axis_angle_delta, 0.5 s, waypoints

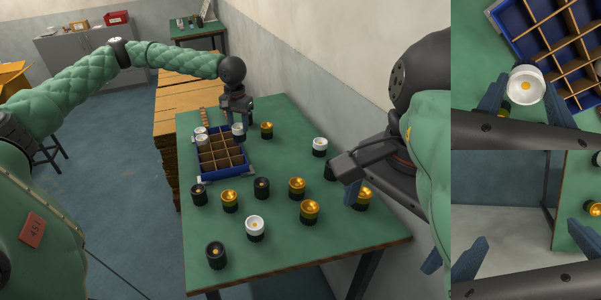R 653 -379 319, 0 0 -100, 0 100 0, 110. L 733 220 135, 1 0 -100, -50 87 0, 49. Base. Camera 396 -490 638, 29 74 -61, 89 -44 -12

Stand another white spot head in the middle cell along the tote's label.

right position: 0.1 0.1 0.0
left position: -12.4 6.9 -0.5; rotation: 0.07 0.99 0.09 0.5; gripper: 3.9
base: 0.0 0.0 0.0
